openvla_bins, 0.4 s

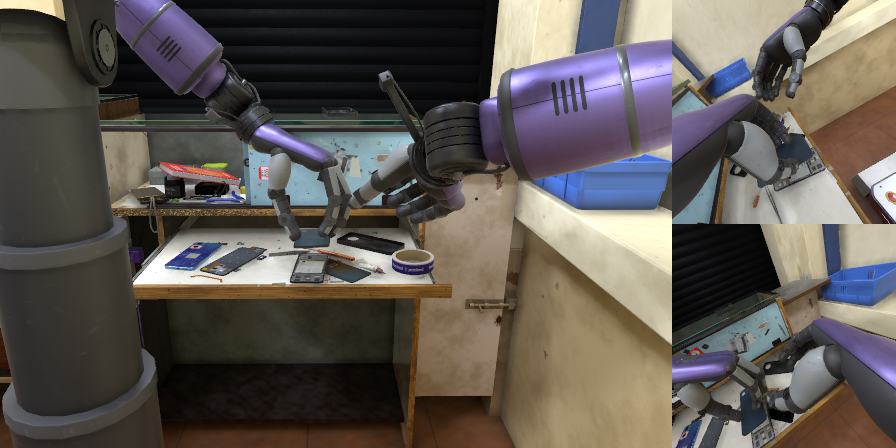R 82 -58 985, -59 37 72, 70 -22 68, 78, tips 26 30 218, 37 134 219, 7 134 219, -22 135 213, -48 139 191. L -55 9 1058, 10 99 9, -99 9 8, 43, tips 27 -48 217, 37 -110 217, 6 -124 221, -22 -113 213, -48 -117 191. Camera 434, 0 -95 -31

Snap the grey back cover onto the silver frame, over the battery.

128 128 128 128 128 128 119 128 128 128 128 128 128 128 128 128 128 128 128 128 128 128 133 157 138 137 136 139 43 128 128 128 128 128 128 128 128 128 128 128 128 128 128 128
